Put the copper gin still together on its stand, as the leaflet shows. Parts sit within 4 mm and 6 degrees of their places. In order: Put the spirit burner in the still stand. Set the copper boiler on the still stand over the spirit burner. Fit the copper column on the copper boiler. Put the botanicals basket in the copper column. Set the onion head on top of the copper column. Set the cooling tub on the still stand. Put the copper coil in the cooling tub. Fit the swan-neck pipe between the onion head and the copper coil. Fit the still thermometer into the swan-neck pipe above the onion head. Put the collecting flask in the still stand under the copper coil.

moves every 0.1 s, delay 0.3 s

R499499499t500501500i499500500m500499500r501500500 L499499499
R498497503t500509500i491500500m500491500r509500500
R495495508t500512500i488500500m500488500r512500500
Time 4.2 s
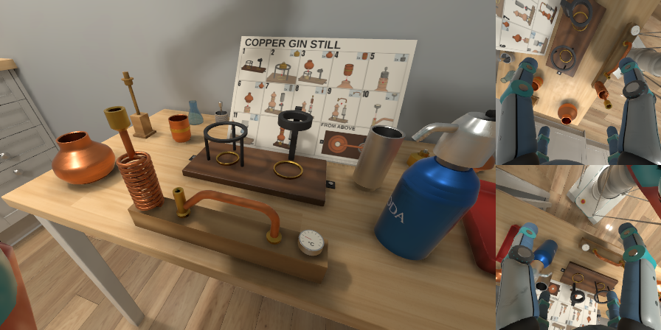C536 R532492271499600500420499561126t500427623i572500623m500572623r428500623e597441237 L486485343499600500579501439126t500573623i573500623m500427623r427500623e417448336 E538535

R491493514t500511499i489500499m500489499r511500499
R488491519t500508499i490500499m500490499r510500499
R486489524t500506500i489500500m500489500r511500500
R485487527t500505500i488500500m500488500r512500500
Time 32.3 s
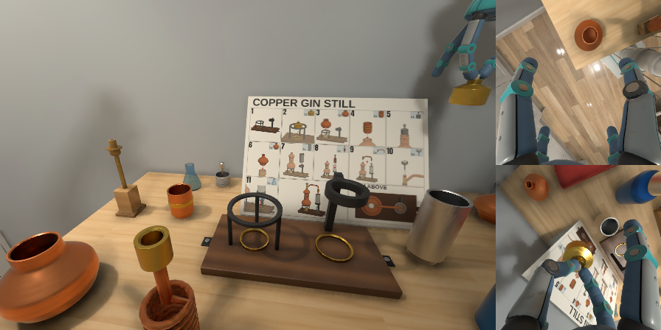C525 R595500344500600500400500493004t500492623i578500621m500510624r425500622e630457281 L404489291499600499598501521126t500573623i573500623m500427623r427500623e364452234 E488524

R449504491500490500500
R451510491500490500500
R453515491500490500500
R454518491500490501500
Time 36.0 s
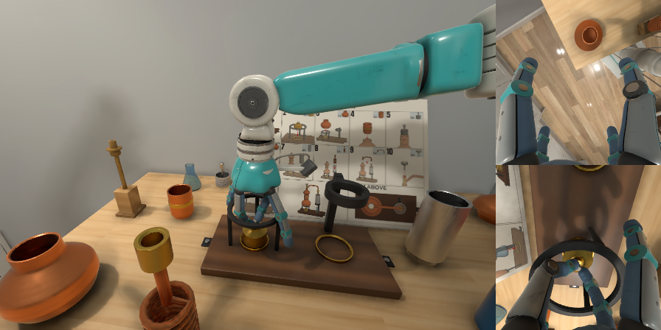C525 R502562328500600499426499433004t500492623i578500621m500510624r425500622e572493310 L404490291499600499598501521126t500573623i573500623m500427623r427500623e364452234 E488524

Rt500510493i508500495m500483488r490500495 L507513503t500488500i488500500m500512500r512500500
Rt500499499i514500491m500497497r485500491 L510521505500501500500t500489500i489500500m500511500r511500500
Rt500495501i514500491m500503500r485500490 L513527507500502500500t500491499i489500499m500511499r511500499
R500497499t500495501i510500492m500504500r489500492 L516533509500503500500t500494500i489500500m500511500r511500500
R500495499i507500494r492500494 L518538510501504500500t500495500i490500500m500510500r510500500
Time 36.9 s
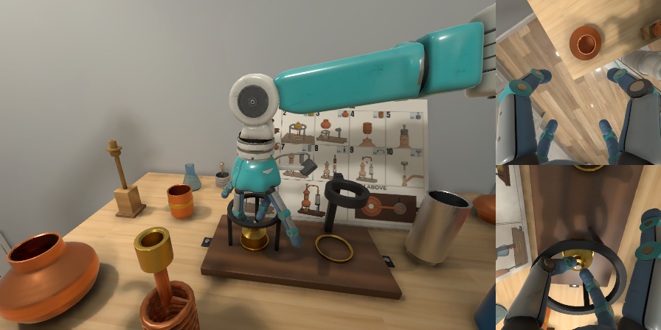C525 R502562328499600499426499433012t500487623i593500610m500512623r407500611e572493310 L412507296499600499599501516094t500556623i552500623m500448623r448500623e366460241 E488524

R500457504i500500501m500499500 L518541510501505500500t500496500i494500500m500506500r506500500
R500453509 L516539508501504500500t500498500i506500500m500494500r494500500
R499456513i500500501 L512533506
R499462514 L507528504500501500500
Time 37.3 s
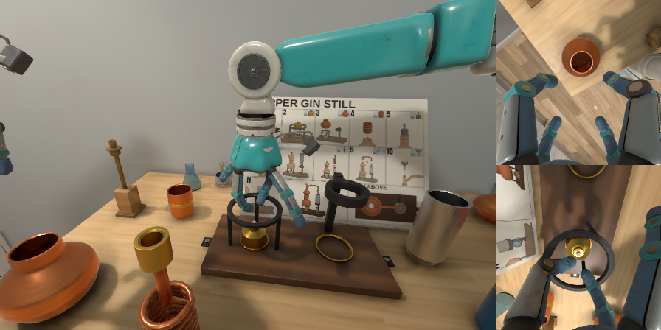C525 R502551328499600500426499433013t500487623i596500608m500513623r404500609e573486311 L420526302500600499600500509081t500551623i543500623m500457623r457500623e370470250 E488524

R499471511 L504521501
R499479508i501500499 L502514500
R500488504i502500498 L500506499
R500495501 L500501499
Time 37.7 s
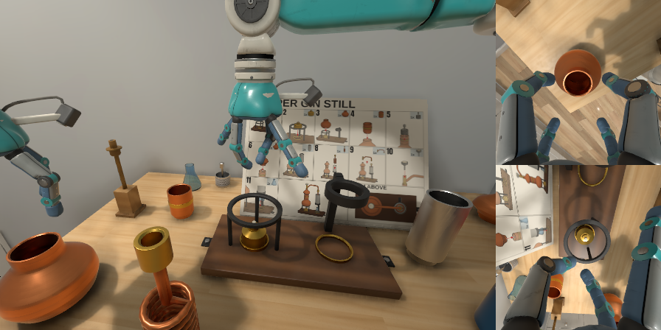C525 R502533333499600499426499433012t500487623i595500609m500513623r404500609e572477312 L425542305500600500600500505084t500549623i548500623m500452623r452500623e374479255 E488524

hold
hold
hold
hold
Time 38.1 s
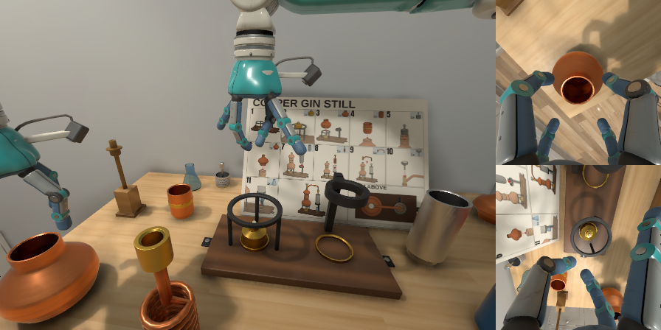C525 R502527336500600499426499432012t500487623i595500610m500513623r404500609e571474312 L426546305500600500600500504084t500549623i549500623m500451623r451500623e374482256 E488524

L500497499
R500500498 L500496499
hold
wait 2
L500507499t500495500i495500500m500505500r505500500
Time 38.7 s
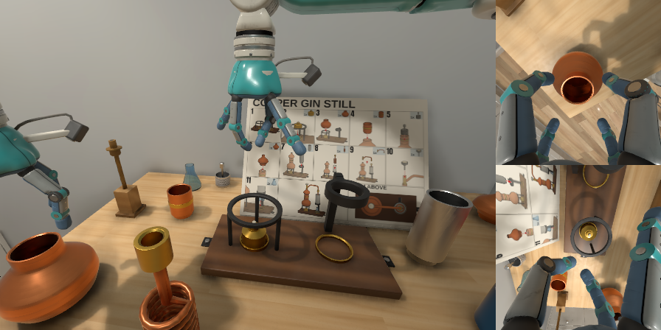C525 R502528336500600499426499433012t500487623i595500610m500513623r404500609e571474312 L426546305500600500600500504084t500549623i549500623m500451623r451500623e374481256 E488524

L500515498
L500519499t500495500i495500500m500505500r505500500
L500519500t500495500i495500500m500505500r505500500
L500516499t500491499i487500499m500513499r513500499
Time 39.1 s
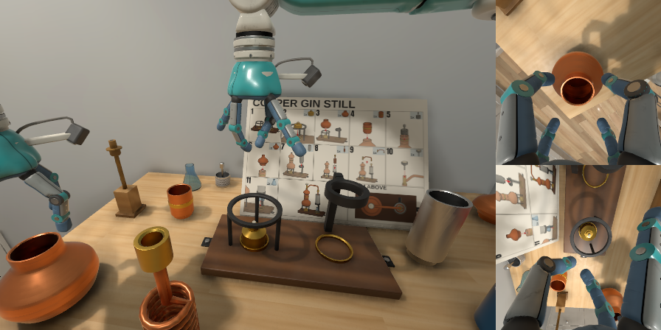C525 R502528336500600499426499433012t500487623i595500610m500513623r404500609e571475312 L425548305500600499600500504080t500546623i547500623m500453623r453500623e374482256 E488524

L500511499t500498500i497500500m500503500r503500500
L500505499
hold
hold
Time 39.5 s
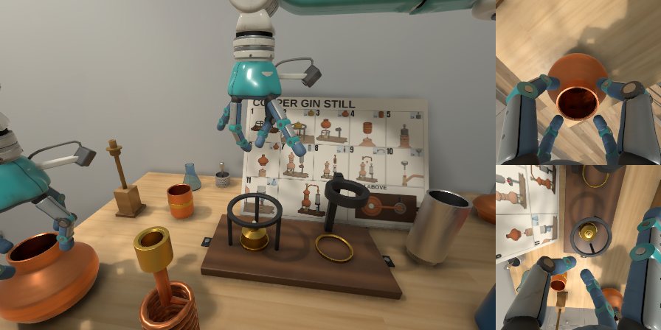C525 R502528336500600499426499433012t500487623i595500610m500513623r404500609e571475312 L425556305500600500600500504063t500538623i538500623m500462623r462500623e375486256 E488524

hold
R500491499 Lt500496500i496500500m500504500r504500500
R500483499 L500497499t500495500i495500500m500505500r505500500
R501475499 L500491499t500495500i495500500m500505500r505500500
R501469499e500481500 L501484498t500495500i495500500m500505500r505500500
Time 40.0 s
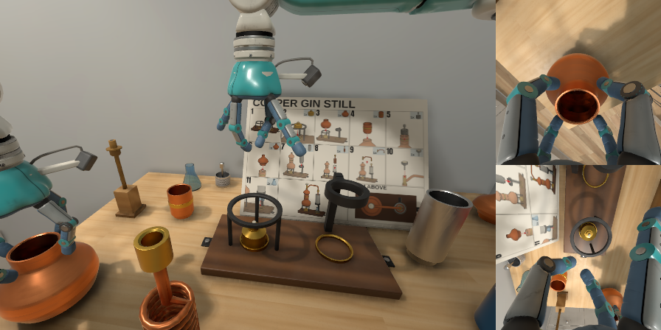C525 R502528336500600499426499433012t500487623i595500610m500513623r404500609e571475312 L425557305500600500600500504067t500540623i540500623m500460623r460500623e375487256 E488524

R500463499 L503477498t500495500i495500500m500505500r505500500e498485501
R500460499 L504470497t500494500i495500500m500505500r505500500
R500462499 L505463496t500495500i495500500m500505500r505500500
R500467499 L506458495t500495500i495500500m500505500r505500500
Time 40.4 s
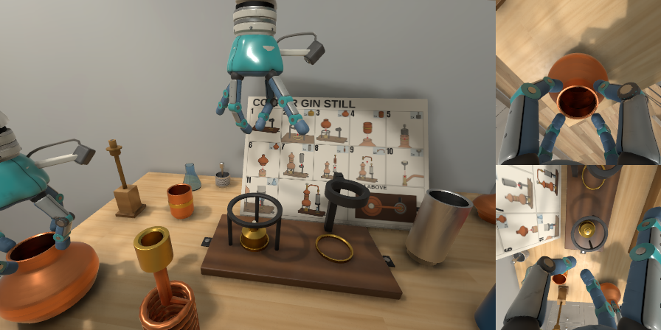C525 R502518336500600499426499432012t500487623i595500610m500513623r404500609e571469312 L425553305500600500600500504056t500535623i535500623m500465623r465500623e375485255 E488524

R500473499 L507455496t500495500i495500500m500505500r505500500
R500480499 L507454495t500495500i495500500m500505500r505500500
R500489499 L507454495t500495500i495500500m500505500r505500500
L507456495t500495500i495500500m500505500r505500500
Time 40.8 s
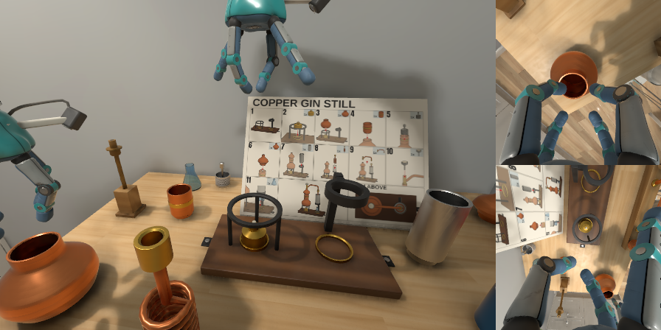C525 R502503336500600499426499432012t500487623i595500610m500513623r404500609e570461311 L428539304500600500600500504044t500528623i529500623m500471623r471500623e374477256 E488524

L506462496t500495500i495500500m500505500r505500500
L506468497t500495500i495500500m500505500r505500500
L504474497t500495500i495500500m500505500r505500500
L503481497t500495500i495500500m500505500r505500500
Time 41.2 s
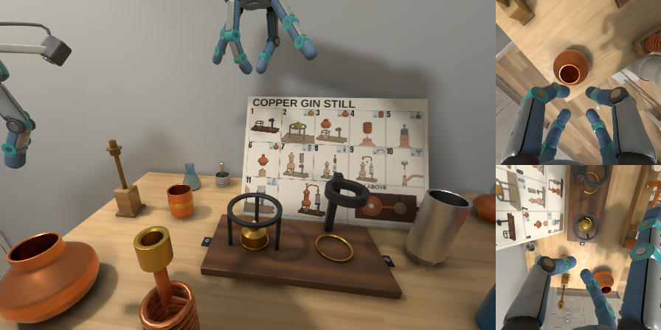C525 R502497336500600499426499432012t500487623i595500610m500513623r404500609e569458311 L431519302500600500600500505032t500522623i524500623m500476623r476500623e375468256 E488524

L502489498t500495500i495500500m500505500r505500500
Lt500495500i495500500m500505500r505500500
Lt500495500i495500500m500505500r505500500
Lt500495500i495500500m500505500r505500500
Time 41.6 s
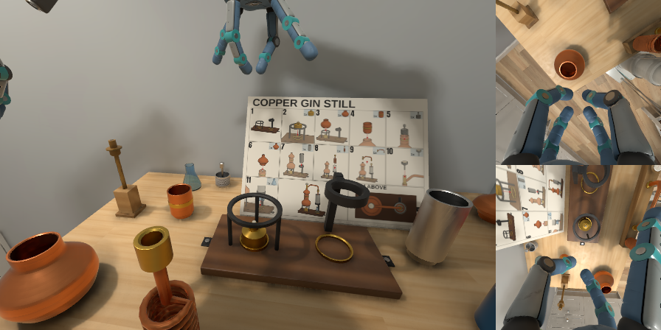C525 R502498336500600499426499432012t500487623i595500610m500513623r404500609e569458311 L432508301500600500600500505020t500515623i518500623m500482623r482500623e376462257 E488524

Lt500495500i494500500m500506500r506500500
Lt500494500i494500500m500506500r506500500
Li494500500m500506500r506500500
L500500499t500496499i493500499m500506499r507500499
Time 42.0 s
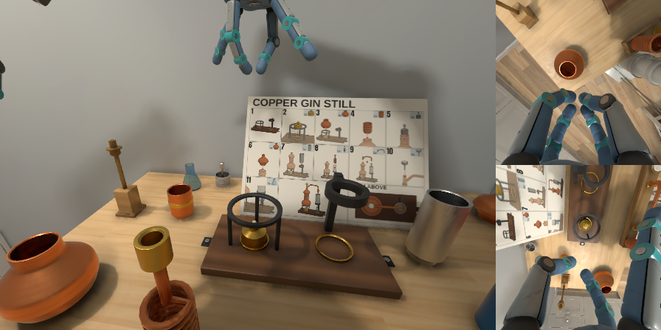C525 R502498336500600499426499432012t500487623i595500610m500513623r404500609e569458311 L433507301500600500600500505008t500509623i513500623m500487623r487500623e376462257 E488524

Lt500495497i494500497m500505497r506500497
Lt500493496i491500495m500508496r509500495
Lt500493497
hold
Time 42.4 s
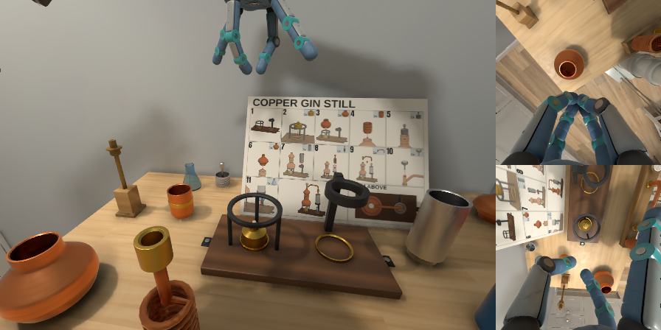C525 R502498336500600499426499432012t500487623i595500610m500513623r404500609e569458311 L433508301500600500600500505000t500506625i509500625m500492624r491500625e376462257 E488524

L499502500t500498498i496500497m500502498r504500497
L498509500t500517501i515500501m500484501r485500501
L496518501t500535501i535500501m500465501r465500501
L495525502t500540499i539500499m500460500r461500499
L494532503t500528498
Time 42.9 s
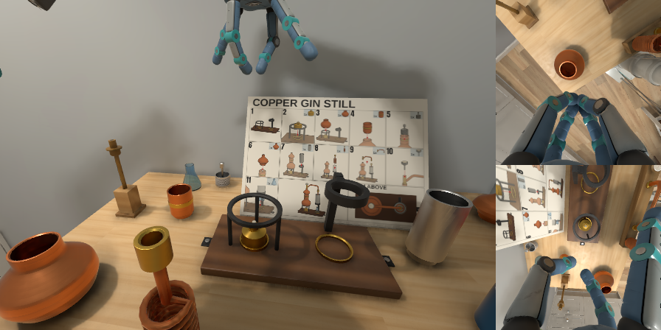C525 R502498336500600499426499432012t500487623i595500610m500513623r404500609e569458311 L432509301500600500600500505000t500506624i509500624m500493624r491500624e376462257 E488524

L492538504
L491542505
L491542504t500501499
L493537503e499517498
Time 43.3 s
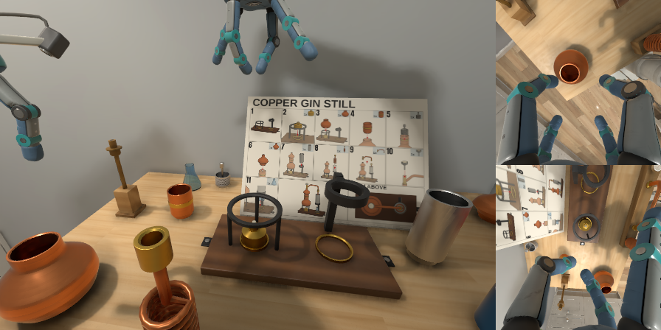C525 R502498336500600499426499432012t500487623i595500610m500513623r404500609e569458311 L430522302500600500600500505078t500547624i545500624m500455624r455500624e375468256 E488524

L494531503e499513498
L496524502
L498517500501500500500
L500509499
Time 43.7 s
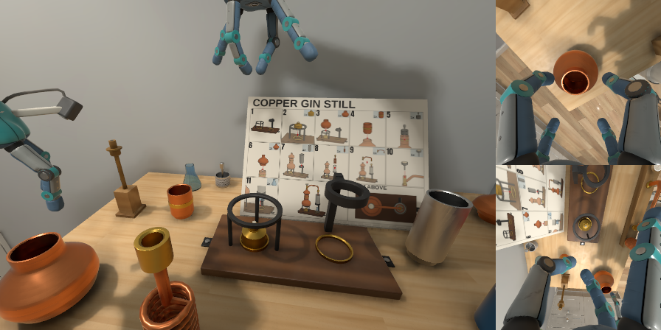C525 R502498336500600499426499432012t500487623i595500610m500513623r404500609e569458311 L426540304500600499600500504084t500549623i549500623m500451624r451500623e374477256 E488524

hold
hold
hold
hold
